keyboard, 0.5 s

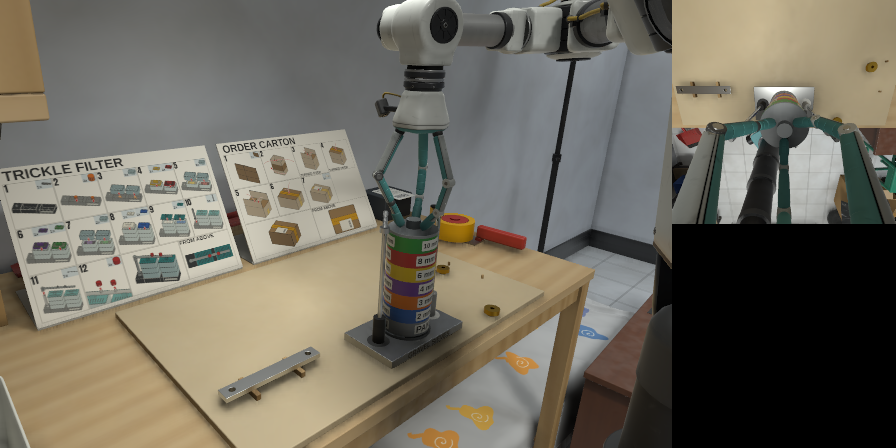R 131 254 747, 0 100 0, 98 0 21, 30, tips 0 -21 199, 19 11 199, -18 11 200. Base. Camera 1301, 1 33 94, 100 -2 0

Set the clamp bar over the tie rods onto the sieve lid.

> a11 r22 w10 z8 thumb 0 -6 1 index 5 3 1 middle -5 3 0
